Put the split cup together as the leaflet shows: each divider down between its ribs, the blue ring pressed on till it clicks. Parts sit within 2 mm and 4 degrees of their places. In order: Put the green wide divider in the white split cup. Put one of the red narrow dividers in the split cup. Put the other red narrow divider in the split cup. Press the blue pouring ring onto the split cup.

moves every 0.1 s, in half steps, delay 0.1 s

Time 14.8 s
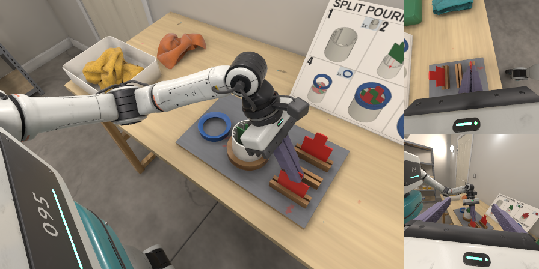C553 R542566250469507595595499532128e512613170 L537630310540585467436500423001e443602349

L500422500e526470504
L494410506e526464506
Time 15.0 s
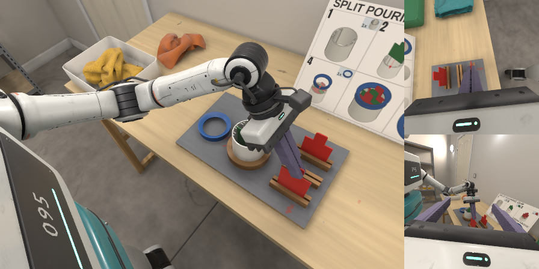C553 R542566250469507595595499532128e512613170 L537624311540585467436500423001e444599350

L485412517
L467430538
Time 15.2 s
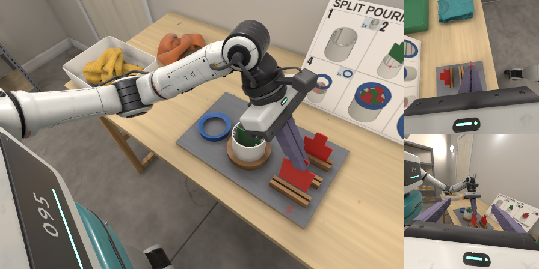C553 R542566250468507595595499532128e512613170 L536614311540585467436500423001e447595351

L452454555
L443478568e445484552
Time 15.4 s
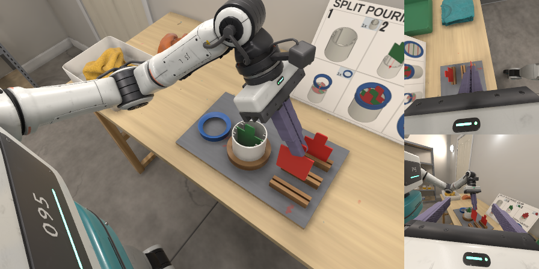C553 R542566249468507595595499532128e512613170 L533606315540585467436500423001e447592354

L439496572e431488553
L437502570e431498541
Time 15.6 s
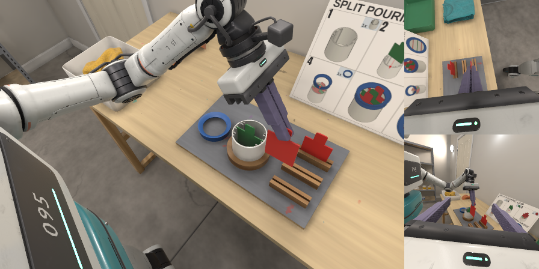C553 R542566250468507595595499532128e512613170 L527603322540585467436500423001e441590359

L440504566
L454506553
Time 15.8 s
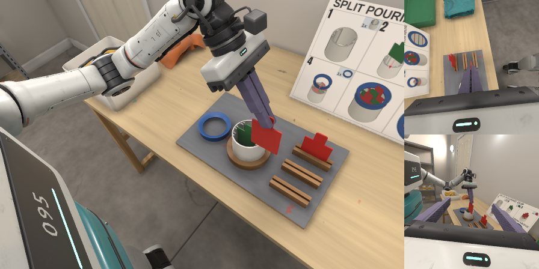C553 R542566250468507595595499532128e512613170 L520603330541585467436500423001e433590364

L469508538
L481514521
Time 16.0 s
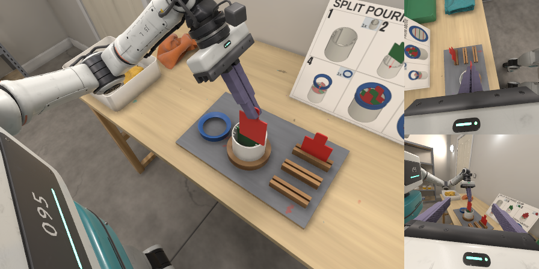C553 R542566250468507595595499532128e512613170 L514604336540585467436500423001e427590367

L493520509
L498514502
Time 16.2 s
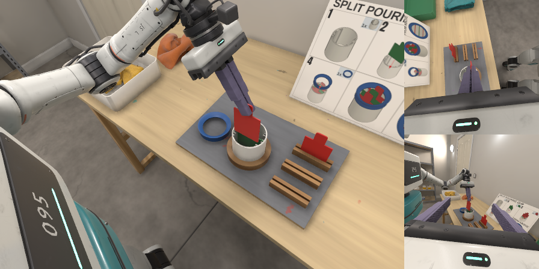C553 R542566250468507595595499532128e512613170 L512605339540585466436500423001e424591367

hold
hold
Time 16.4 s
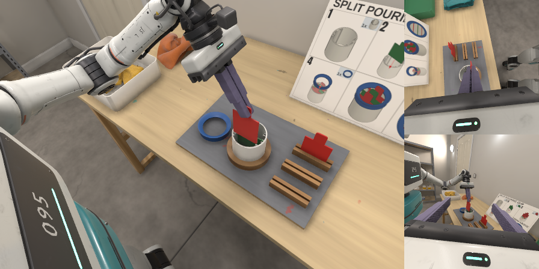C553 R542566250469507595595499532128e512613170 L512607339540585467436500423001e423592367

hold
L500502500
L500506500
L500510500
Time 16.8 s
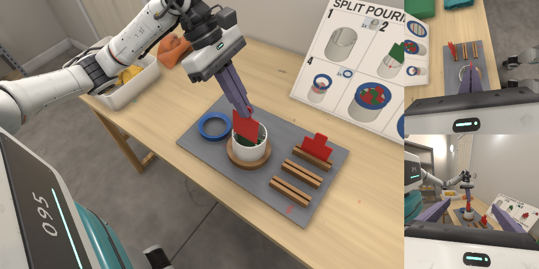C553 R542566250469507595595499532128e512613170 L512607339540585467436500423001e423592367

L500510500
L500510500
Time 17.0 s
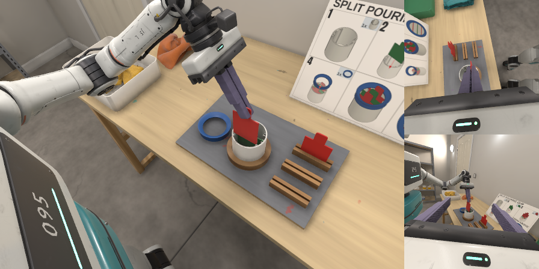C553 R542566250469507595595499532128e512613170 L512608339540585467436500423001e423592367

L500510500
L500510500
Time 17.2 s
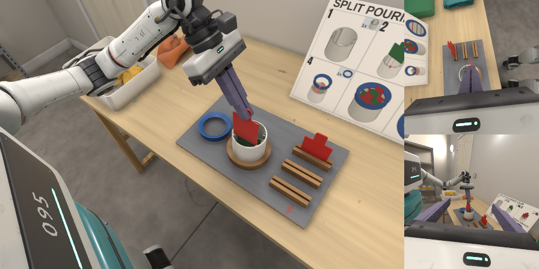C553 R542566250469507595595499532128e512613170 L512609339540585467436500423001e422593367

L500510502
hold
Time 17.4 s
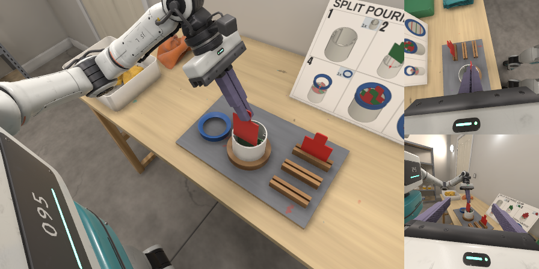C553 R542566250469507595595499532128e512613170 L512610339540585467436500423001e422593367

L500500500502500500500
hold
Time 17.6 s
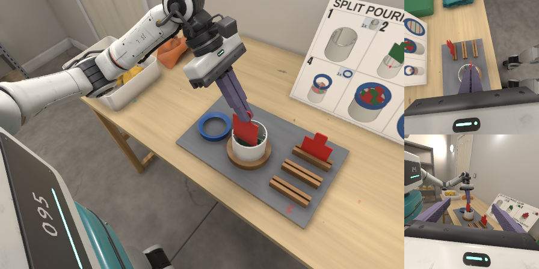C553 R542566250469507595595499532128e512613170 L512611339540585466436500423001e422593367

hold
L500512500
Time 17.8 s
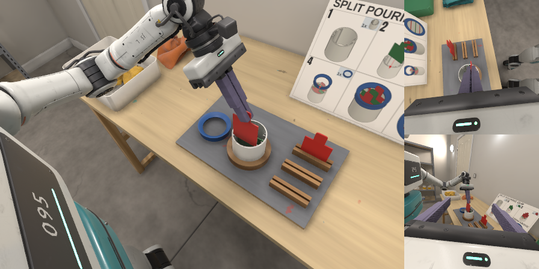C553 R542566250469507595595499532128e512613170 L512611339540586467436500423001e422593367

L500528502
L500550502
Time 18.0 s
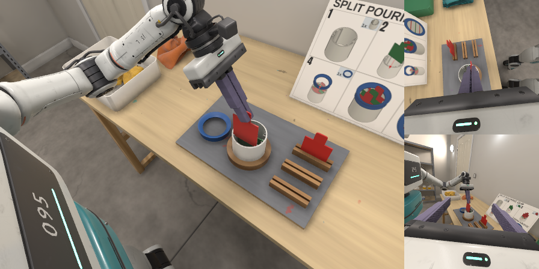C553 R542566250469507595595499532128e512613170 L512611339540586467436500423001e421594367

L500564500
L502564500
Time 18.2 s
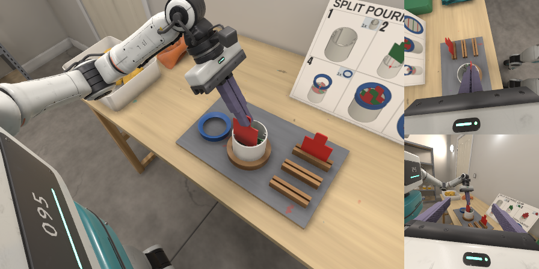C553 R542566250469507595595499532128e512613170 L512617339540586467436500423001e420596366

L500556500e485526487
L500540500
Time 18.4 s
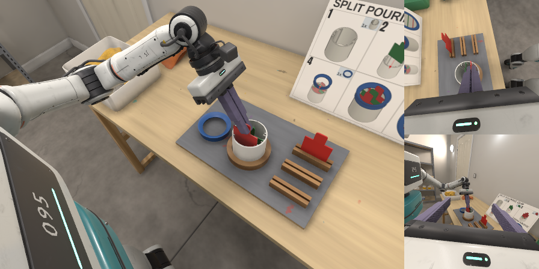C553 R542566250469507595595499532128e512613170 L512624339540586467436500423001e417598365

L500524500500500500510
L500510500500500500509
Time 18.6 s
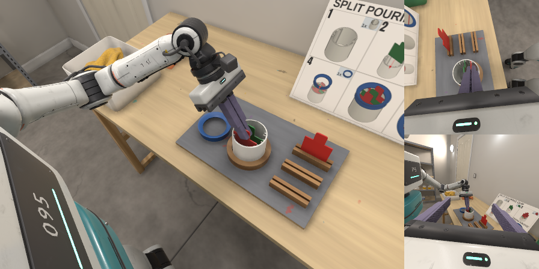C553 R542566250469507595595499532128e512613170 L512629339540586467436500423001e416601364

hold
L500502500
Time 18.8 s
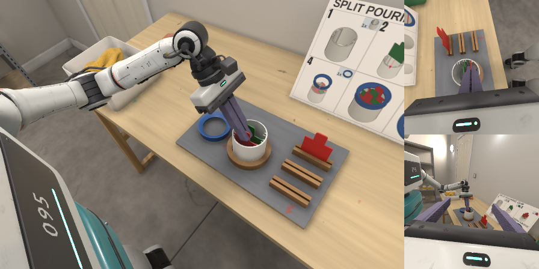C553 R542566250469507595595499532128e512613170 L512630339540585467436500423001e416601363

hold
hold
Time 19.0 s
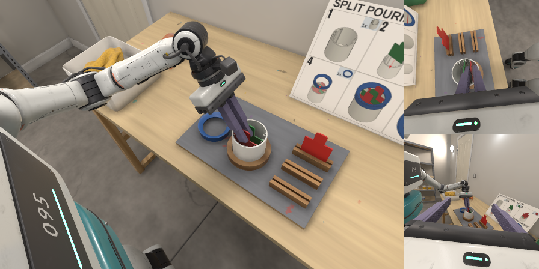C553 R542566250469507595595499532128e512613170 L512630339540586467436500423010e416601363

hold
hold
L500482500
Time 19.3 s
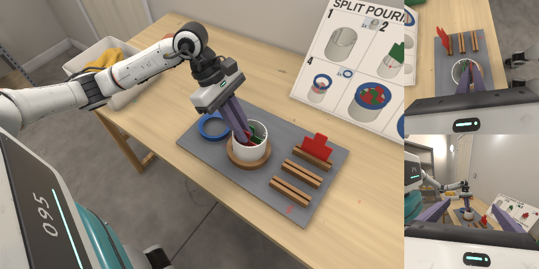C553 R542566250469507595595499532128e512613170 L512630339540586467436500423010e416601363

L504462500
L518440497
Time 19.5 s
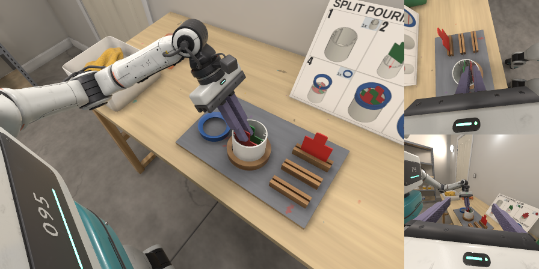C553 R542566250469507595595499532128e512613170 L512627339540586467436500423010e416601364

L538432493498500500521
L568458491
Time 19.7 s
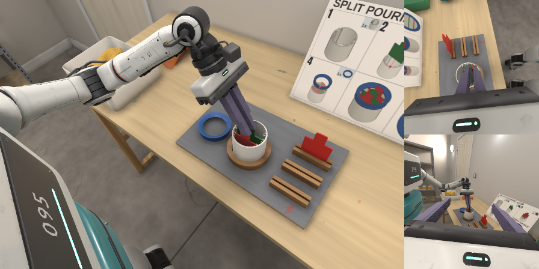C553 R542566250469507595595499532128e512613170 L515620339540585467436500423010e419598365

L595492487500500498500
L607510487500500498500
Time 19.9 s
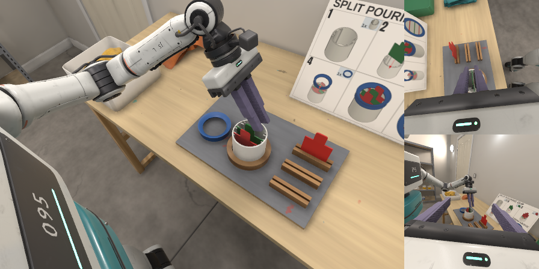C553 R542566250469507595595499532128e512613170 L523617338540585466436499423027e427595364

L609512486498500496500
L607510487
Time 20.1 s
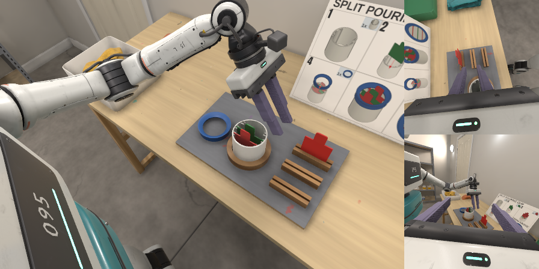C553 R542566250469507595595499532128e512613170 L535618336540585465436499423031e437592361

L601510487
L580508491
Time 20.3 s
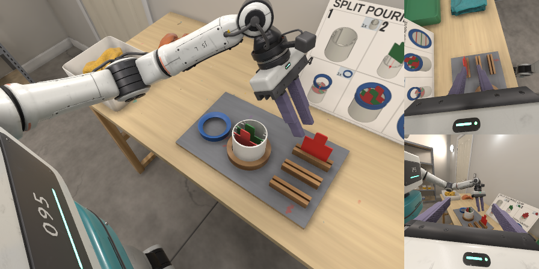C553 R542566250469507595595499532128e512613170 L546619334540584465435499424031e446589356

L552506494
L526504500
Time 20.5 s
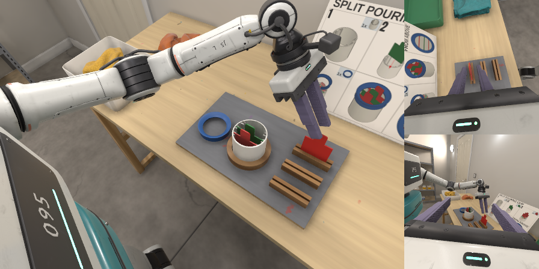C553 R542566249469507595595499532128e512613170 L554620333540584465435499424031e454585352

L508502501
hold
